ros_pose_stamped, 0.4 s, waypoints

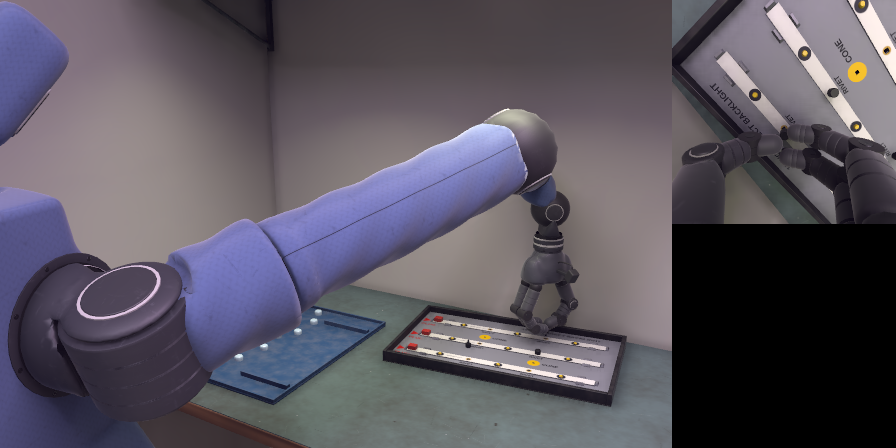R 971 -509 32, -1 0 -100, -72 70 1, 0, tips 0 -13 159, 15 13 161, -15 6 158. Base. Camera -411 -719 635, 86 44 -26, 44 -90 -3
pose: {position: {x: 0.9710, y: -0.5088, z: 0.0323}, orientation: {x: 0.390, y: -0.921, z: -0.002, w: 0.002}}
gripper: {position: 0.0002}
thumb: {thumb_x: 0.0000, thumb_y: -0.0134, thumb_z: 0.1591}
index: {index_x: 0.0152, index_y: 0.0129, index_z: 0.1611}
middle: {middle_x: -0.0152, middle_y: 0.0058, middle_z: 0.1581}
base: {forward: 0.0000, left: 0.0000, turn_left: 0.000}

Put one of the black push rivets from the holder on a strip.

pose: {position: {x: 0.9716, y: -0.5088, z: 0.0251}, orientation: {x: 0.390, y: -0.921, z: -0.002, w: 0.002}}
gripper: {position: 0.0000}
thumb: {thumb_x: 0.0000, thumb_y: -0.0083, thumb_z: 0.1561}
index: {index_x: 0.0152, index_y: 0.0039, index_z: 0.1561}
middle: {middle_x: -0.0152, middle_y: 0.0060, middle_z: 0.1579}
